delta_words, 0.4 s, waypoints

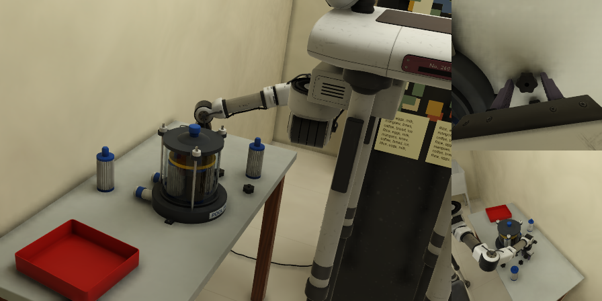R -13 864 1612, 0 100 1, 8 -1 100, 56. Base. Camera 880, 4 43 90, 100 -9 0

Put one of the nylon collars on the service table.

R right 1 up 14 near 1 open 1
